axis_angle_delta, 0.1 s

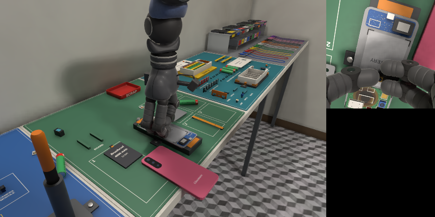R 669 26 23, 0 -1 -100, -63 78 -1, 1, tips 0 -13 159, 15 9 159, -15 11 161. Base. Camera 246 230 349, 79 -38 -49, -43 -90 1

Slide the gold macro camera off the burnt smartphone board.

position: 0.0 0.0 0.0; gripper: 0.6; thumb: 0.0 -0.2 0.0; index: 0.0 0.4 0.0; middle: 0.0 0.4 0.0
base: 0.0 0.0 0.0
